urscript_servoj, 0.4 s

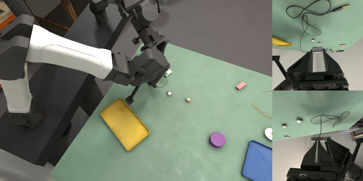R joints 30 28 102 5 59 -14, 458 15 92, 28 75 -60, -87 47 17, 4. L joints 30 11 128 -9 89 2, 438 80 86, 66 -40 -63, 49 87 -4, 33. Camera 564 -361 665, -25 44 -87, 93 35 -9
servoj([0.5164, 0.4929, 1.7760, 0.0806, 1.0363, -0.2461]) # right
rq_move(243) # right
servoj([0.5154, 0.1886, 2.2302, -0.1617, 1.5457, 0.0275]) # left
rq_move(142) # left

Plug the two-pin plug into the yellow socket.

servoj([0.5166, 0.4953, 1.7765, 0.0824, 1.0290, -0.2560]) # right
rq_move(255) # right
servoj([0.5153, 0.1895, 2.2298, -0.1613, 1.5389, 0.0278]) # left
rq_move(176) # left
